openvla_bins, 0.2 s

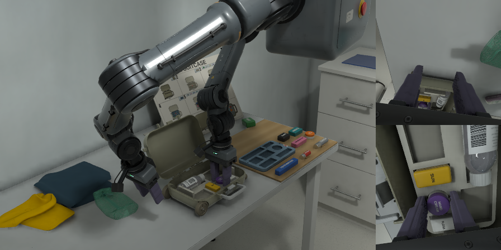R 109 180 1607, 3 91 41, -73 -26 63, 38. L -105 200 1403, 29 72 63, -72 -26 64, 49. Base. Camera 877, -4 -91 -41

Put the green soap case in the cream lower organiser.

128 116 123 128 129 128 104 128 128 128 128 128 128 134 128 128 128
